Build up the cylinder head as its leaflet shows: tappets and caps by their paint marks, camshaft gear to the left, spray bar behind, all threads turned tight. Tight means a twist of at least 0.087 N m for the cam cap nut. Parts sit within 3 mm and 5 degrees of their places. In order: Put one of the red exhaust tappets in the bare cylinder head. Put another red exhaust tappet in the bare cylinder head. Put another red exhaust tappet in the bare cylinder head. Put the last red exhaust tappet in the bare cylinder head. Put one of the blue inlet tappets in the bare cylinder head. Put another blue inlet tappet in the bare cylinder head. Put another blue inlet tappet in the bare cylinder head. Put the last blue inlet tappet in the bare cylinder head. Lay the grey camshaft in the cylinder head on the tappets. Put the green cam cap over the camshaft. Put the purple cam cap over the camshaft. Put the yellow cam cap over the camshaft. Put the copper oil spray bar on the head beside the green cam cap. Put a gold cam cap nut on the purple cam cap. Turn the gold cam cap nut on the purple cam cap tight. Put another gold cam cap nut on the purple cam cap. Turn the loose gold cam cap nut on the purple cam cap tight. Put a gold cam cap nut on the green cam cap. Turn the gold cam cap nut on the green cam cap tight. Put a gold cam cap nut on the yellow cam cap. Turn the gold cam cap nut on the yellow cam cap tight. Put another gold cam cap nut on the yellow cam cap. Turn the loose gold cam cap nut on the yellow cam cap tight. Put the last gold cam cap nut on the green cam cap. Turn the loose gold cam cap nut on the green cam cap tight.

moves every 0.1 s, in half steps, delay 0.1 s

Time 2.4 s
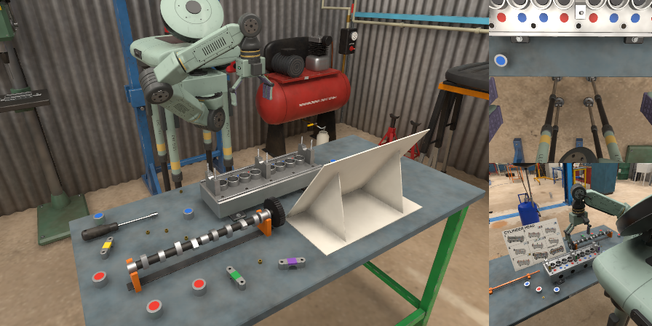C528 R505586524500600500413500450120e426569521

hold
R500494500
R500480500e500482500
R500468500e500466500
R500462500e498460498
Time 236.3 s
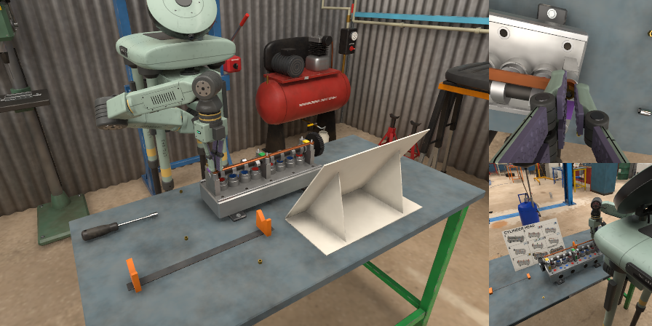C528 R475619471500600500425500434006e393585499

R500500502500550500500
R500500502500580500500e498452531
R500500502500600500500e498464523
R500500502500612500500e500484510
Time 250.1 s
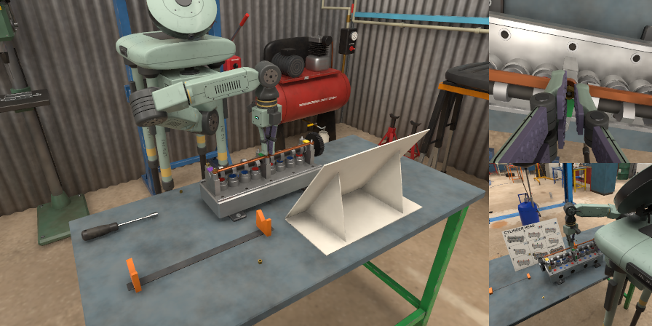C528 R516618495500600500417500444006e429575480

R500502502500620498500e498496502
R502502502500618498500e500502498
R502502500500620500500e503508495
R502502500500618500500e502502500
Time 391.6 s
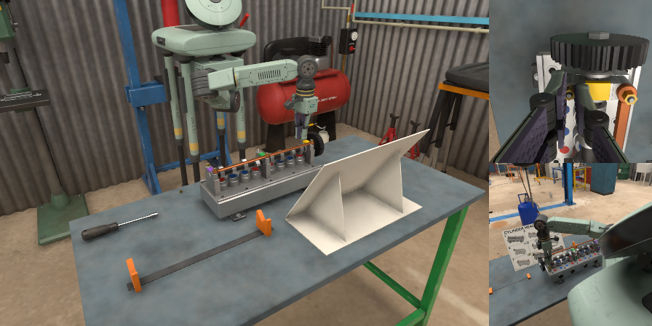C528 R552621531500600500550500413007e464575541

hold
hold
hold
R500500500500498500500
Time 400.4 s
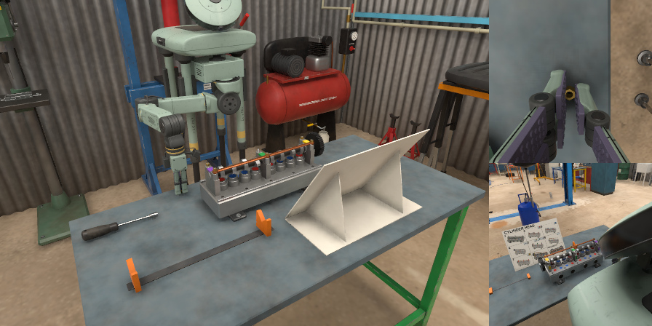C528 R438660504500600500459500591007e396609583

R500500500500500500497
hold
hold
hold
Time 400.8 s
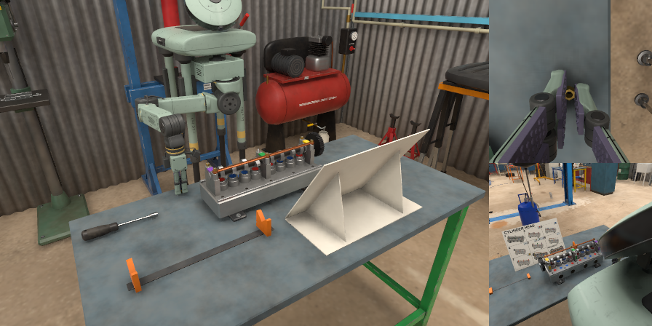C528 R438660504500600500459500591007e396609583

hold
R500488500
R502472500500496500500
R508452500500480500500
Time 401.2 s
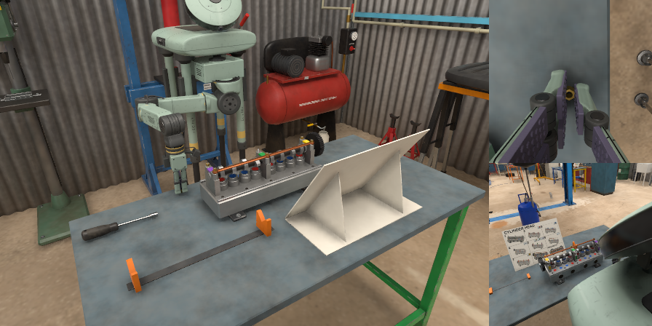C528 R438658504500600500459500591006e396608583

R518438501502462500500e509456492
R541428501502450500500e517436485
R565426502500444500500e524440475
R584432505500444500500e531444468
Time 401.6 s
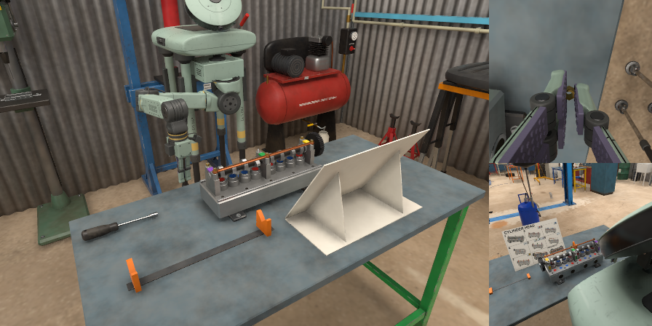C528 R444645504500600500435500576006e398600581

R590442503500448500500e536444465
R594446503500448500500e541452460
R596448504502446500500
R598446504502444500500
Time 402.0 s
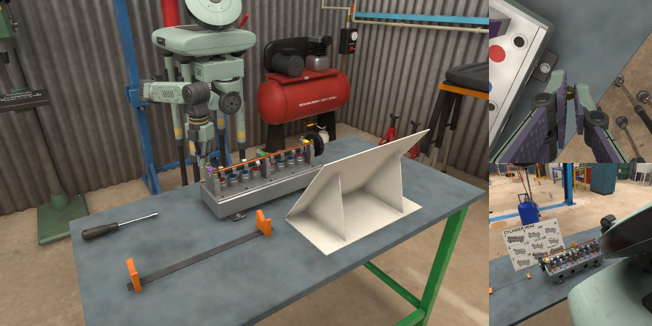C528 R463632505500600500411500546006e405588574

R598448504500446500500
R596448504500446498500
R598448504500446498500
R598448504500446500500
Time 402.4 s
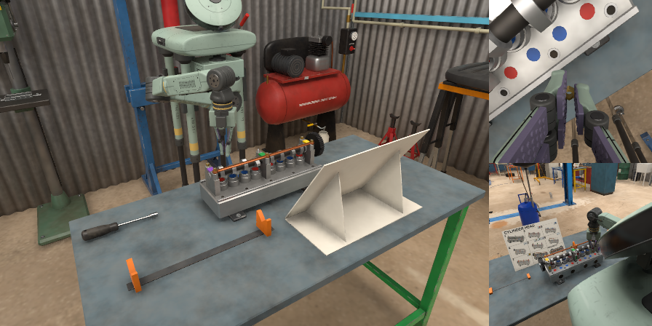C528 R484621506500600500400500508006e415584563

R596452504500450500500
R592462503500450500500
R582478503500448500500
R557502501500450500500
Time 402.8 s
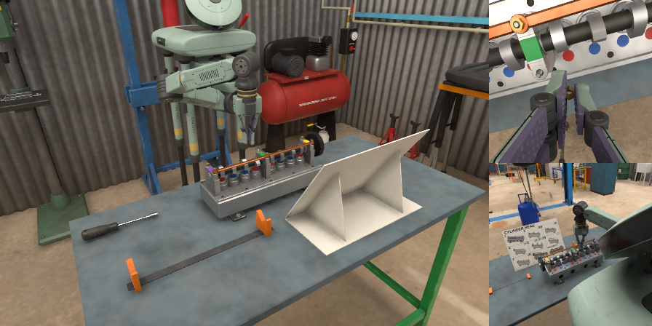C528 R503612507500600500404500471006e429580553

R533520502500456500500
R512528500500474498500
R504526499500488498500
R500516500
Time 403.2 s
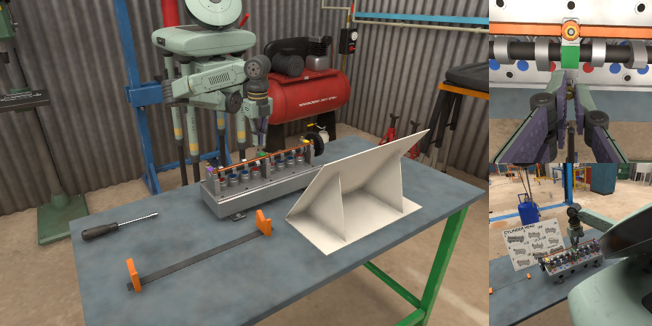C528 R510616507500600500415500447006e435583548

hold
R500502500
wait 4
R498502500
R498504500
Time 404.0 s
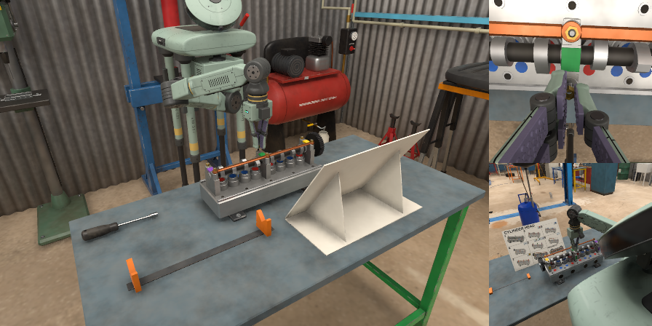C528 R510617507500600500415500447006e434584548

R500508500
R500508500
R500508500
R500508500
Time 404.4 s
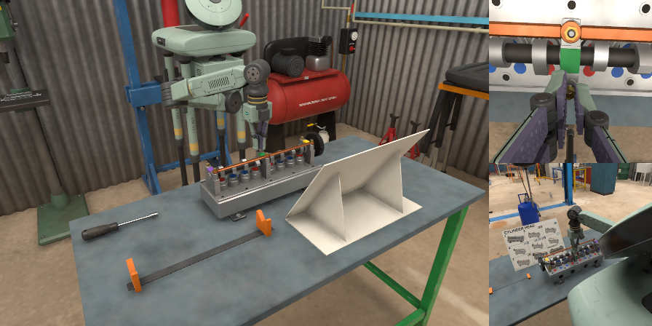C528 R509619507500600500415500447006e434585548

R500508500
R500506500
hold
hold
R500504498500528500500e499486506
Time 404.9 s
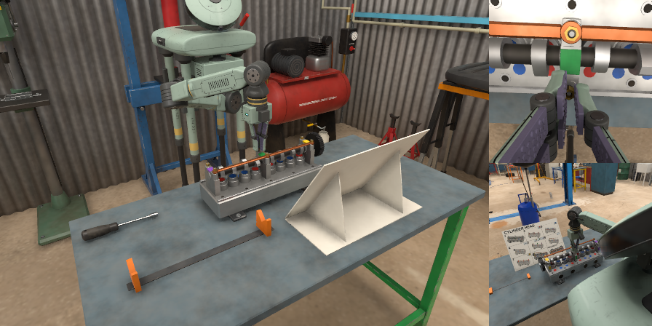C528 R510620507500600500415500447006e434586548

R500504500500560500500
R500504500500590500500
R500504500500608500500
R500504500500618500500
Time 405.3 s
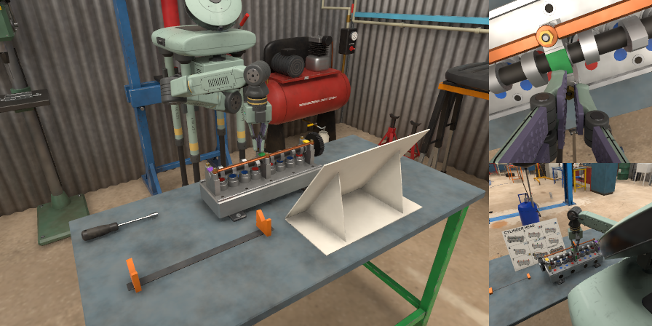C528 R509620507500600500400500490006e433582550

R500504500500622500500
R502504500500622500500e501482508
R502504500500620500500
R502504500500620500500e500500500
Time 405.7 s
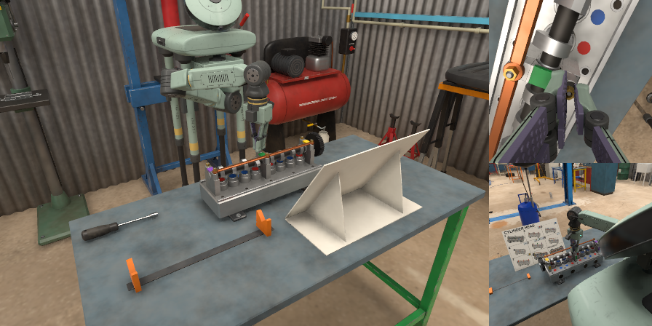C528 R510620507500600500428500569006e434576553

R502504500500622500500e499506496
R502504498500622500500e499510494
R502504498500620500500e500500500
R502504498500622500500e500504500
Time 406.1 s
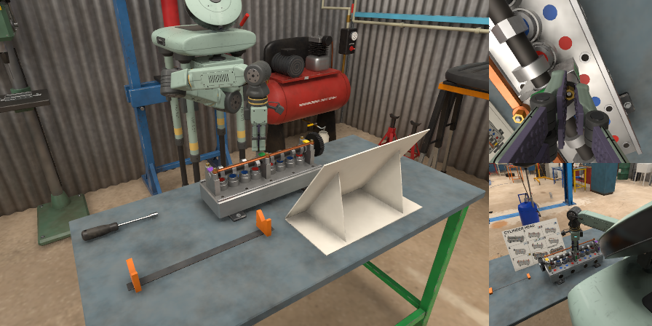C528 R510620507500600500506500600006e434576552

R502504498498620500500e500500500
R502504498498618500500e500502498
R502504498500622500500e500498500
R500504498500620500500e502500500
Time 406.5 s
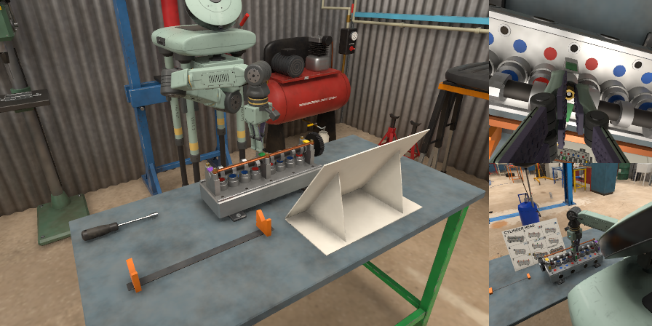C528 R510620507500600500579500561006e434576552

R500504498500620500500e500498502
R500504498498620500500e500504498
R500504498500620500500e499508496
R500504498500618500500e500502498
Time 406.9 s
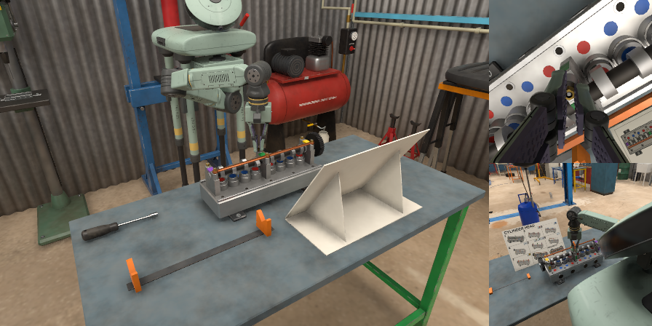C528 R510620507500600500598500479006e434576553

R500504498500618500500e500502498
R500504498500622500500e500500500
R500504498500618500500e501492506
R500504498500600500500e500502500
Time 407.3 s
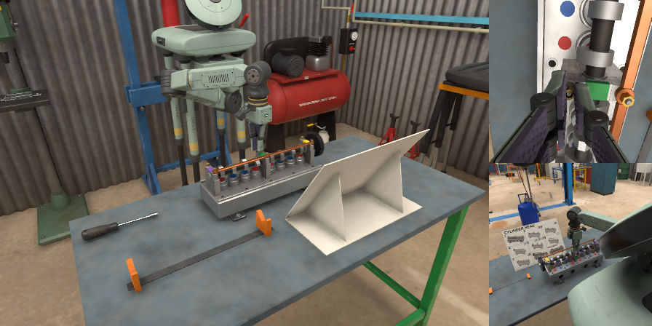C528 R510620507500600500549500413006e434576552

R500504498500578500500
R500504498500544500500
R500504500500518500500
hold
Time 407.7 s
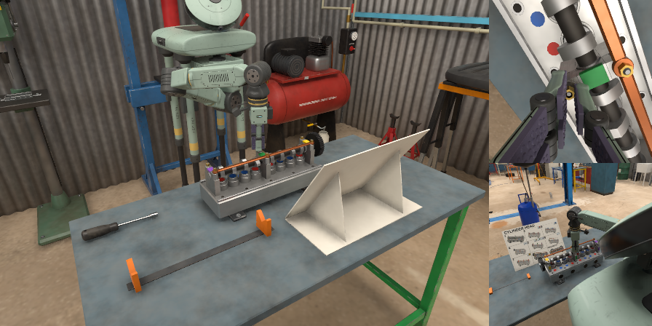C528 R510620507500600500504500400006e434575553

hold
R500500500
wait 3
R500500500500500500508
hold
hold
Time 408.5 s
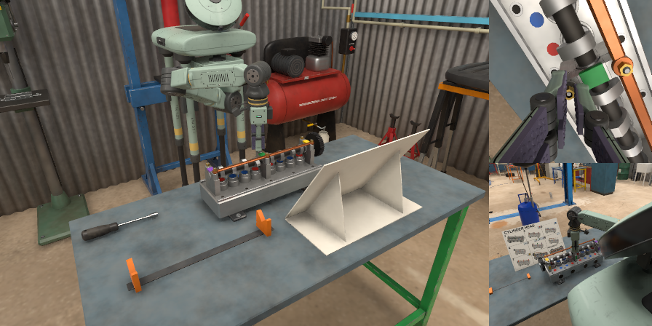C528 R510620507500600500503500400007e434574553

hold
R500500500500498500500
R500502500500476500500
R500504502500448500500
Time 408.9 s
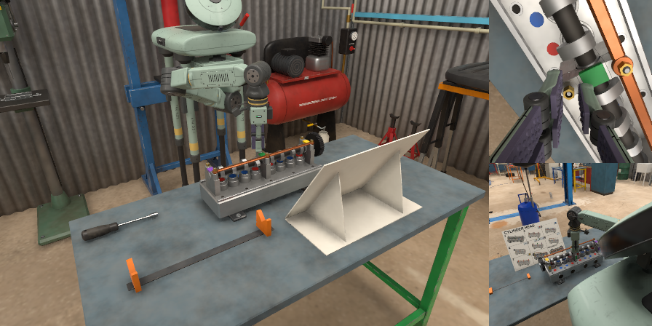C528 R510620507500600500504500400014e434574553

R500504502500416500500
R500500500500394500500
R500500500500384500500
R500500500500382502500
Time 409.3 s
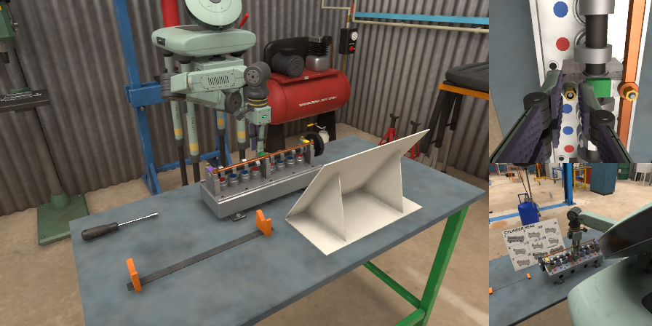C528 R510620507500600500555500416014e433579551

R500500500500382502500e502522489
R502500500500380500500e501510496
R500502500500380500500e501508496
R500500500500382500500e500498500
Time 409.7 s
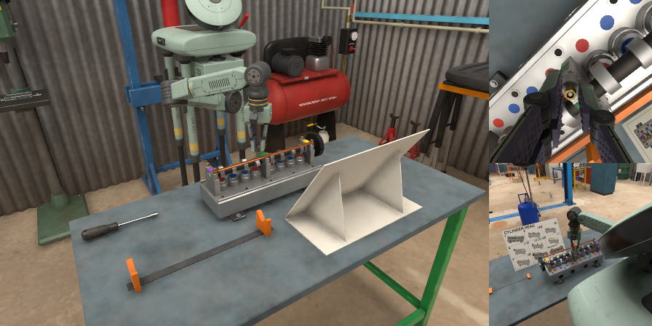C528 R510620507500600500599500487014e434584549

R500500500500380500500
R500500500500380500500e500494502
R500502500500382500500
R500498500500382500500e501492504
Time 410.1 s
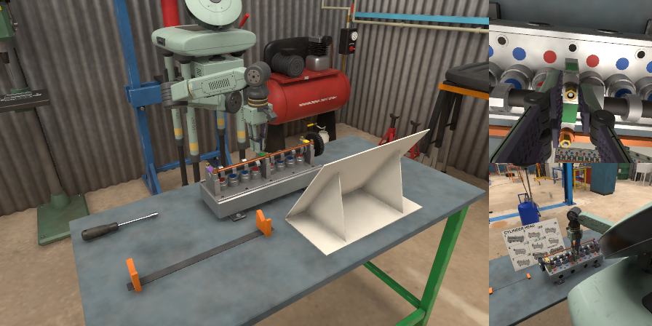C528 R510621507500600500575500566014e434585548

R500500500500380500500e498498502
R500498500500382500500e500498500
R500500500500382500500e500500500
R500502500500378502500
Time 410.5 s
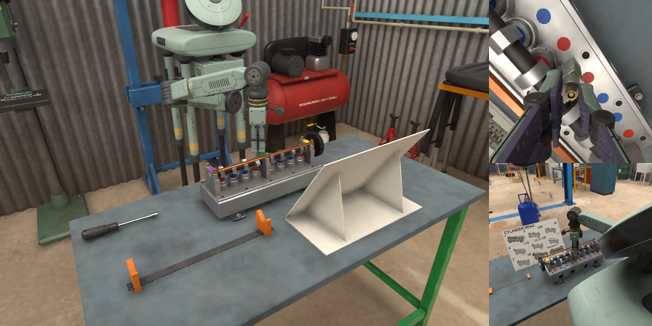C528 R510620507500600500500500600014e434584548

R500500500500382502500e500496502
R500500500502380500500
R500498500500380500500e499492504
R500502500500380500500e500500500
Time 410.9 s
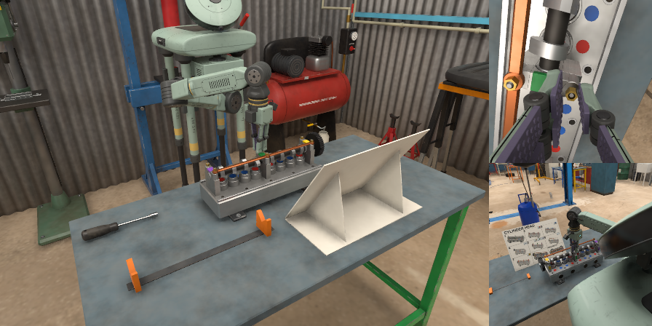C528 R510620507500600500424500565014e434585548

R500500500500380500500e500494502
R500500500502382500500e500498500
R500500498500396500500
R498500498500416500500
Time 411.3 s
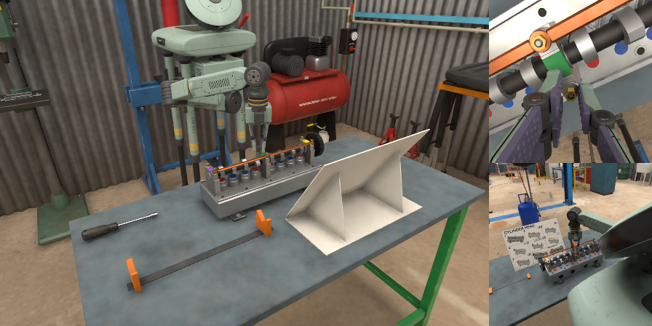C528 R510620507500600500401500485014e434584548

R498502500500448500500
R500500500500478500500
R500500500
hold
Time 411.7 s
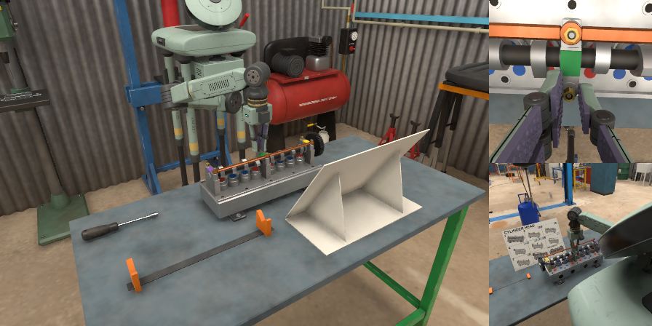C528 R510621507500600500415500447014e434587547

R500500500500500500492
R500500500
hold
hold
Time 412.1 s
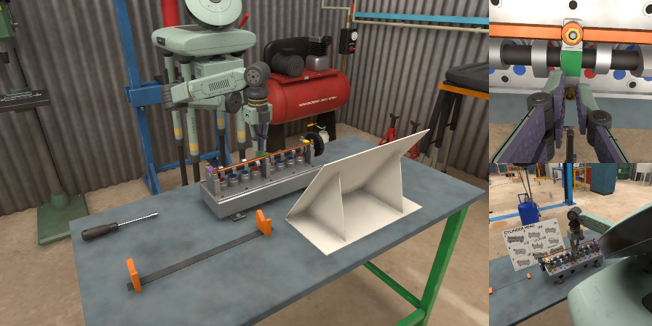C528 R510621507500600500416500446009e434587547

hold
hold
R500500498500504500500
R500498500500524500500
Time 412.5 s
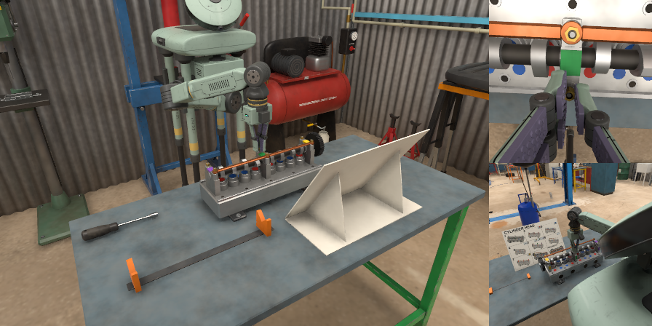C528 R510621507500600500415500447007e434587547

R500496500498552500500
R500496500498582500500
R500496500500606500500e497460519
R500496500500618500500
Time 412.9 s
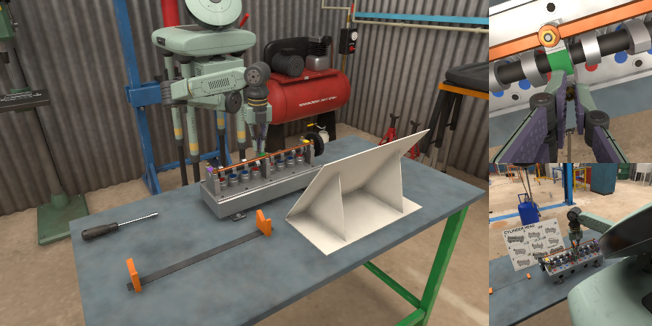C528 R509621507500600500401500487007e434584549

R500496500500618500500
R500496500498618500500
R500496500498618500500e499488506
R500496500498622500500e500496502
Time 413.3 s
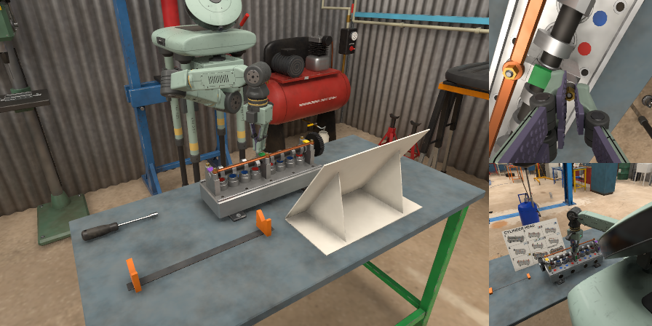C528 R510621507500600500425499566007e434576552

R500496500500620500500e500504498
R502496500498620500500e501494504
R502496500498620500500e500500500
R500496500498622500500e500496502
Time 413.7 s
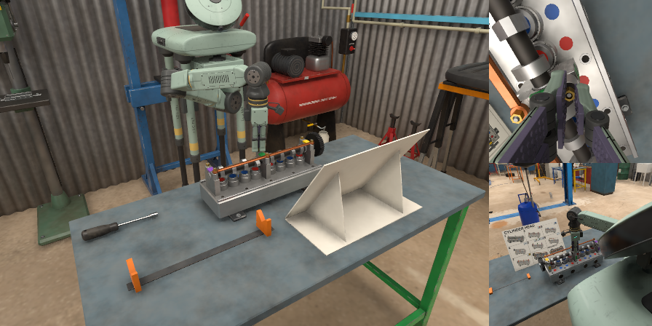C528 R510621507500600500501500600007e434576552

R500496498500620500500e500500500
R500498498498618500500e501494504
R500498498498618500500e500500500
R500498498498620500500e500504498
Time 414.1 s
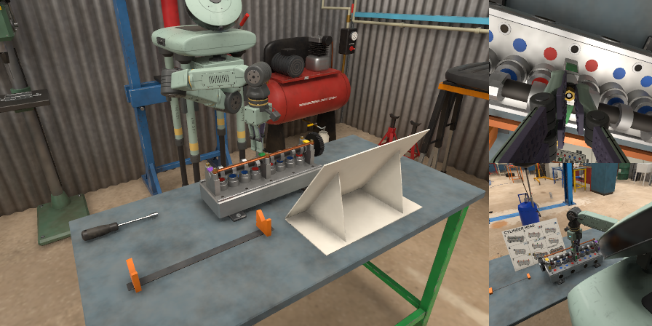C528 R510621507500600500577500564007e434576553

R500498498500618500500e500500500
R500498498500620500500e502500500
R500498498498618500500e500498500
R500498498498618500500e500498500
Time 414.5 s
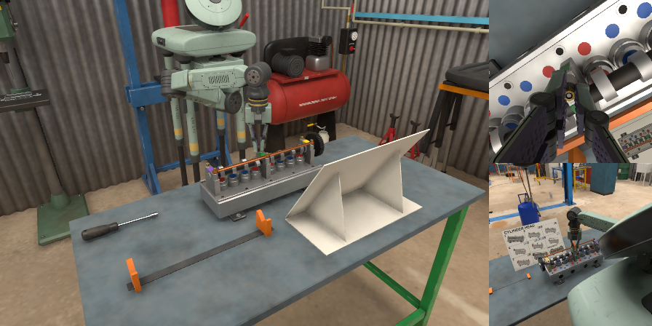C528 R510621507500600501599500484007e434576552

R498498498500620500500e500496502
R498498498500618500500e502498500
R498498498500618500500e502498500
R498498498498606500500
